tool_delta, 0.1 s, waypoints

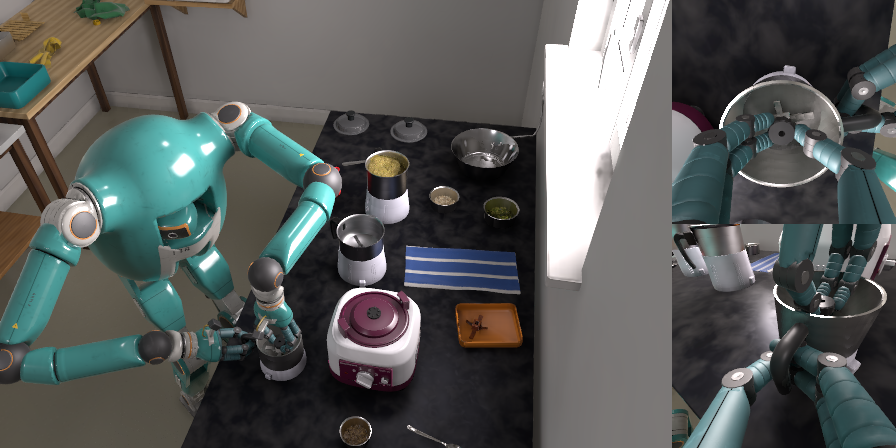R -266 1195 866, 85 42 33, 35 1 -93, 0, tips 0 7 140, 12 -6 142, -12 -6 142. L -202 1165 844, -1 100 1, -91 -1 42, 18, tips 0 17 145, 12 -18 146, -12 -17 146. Base. Camera 1244, -4 69 73, 100 6 0

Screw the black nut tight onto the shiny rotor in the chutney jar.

R500500499501500500500t500522485i500483489m500481488 L500499500500500529485t500479490i500515494m500516494 B500500500
